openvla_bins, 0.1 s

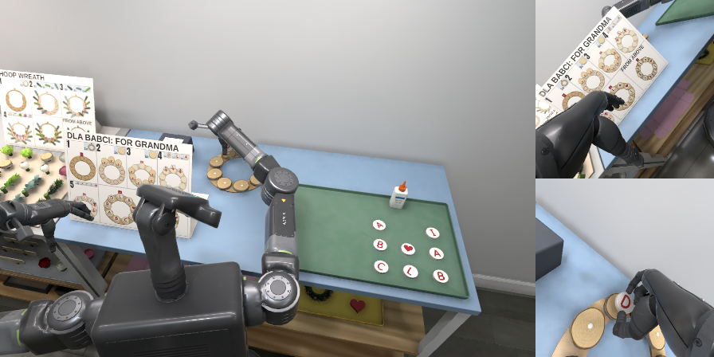R -157 -117 1305, 1 71 71, 12 -70 70, 21, tips 17 21 106, 17 71 108, 6 45 63, -10 42 56, -22 42 51. L -532 145 899, 4 68 73, -52 64 -57, 96, tips 15 12 123, 21 -106 124, 4 -106 125, -13 -107 122, -28 -104 102. Base. Camera 880, -1 -70 -71

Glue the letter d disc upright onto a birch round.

128 130 130 128 126 125 16 128 128 128 128 128 128 128 128 128 128 128 128 128 128 128 128 128 128 128 128 128 255 128 128 128 128 128 128 128 128 128 128 128 128 128 128 128 128 128 128
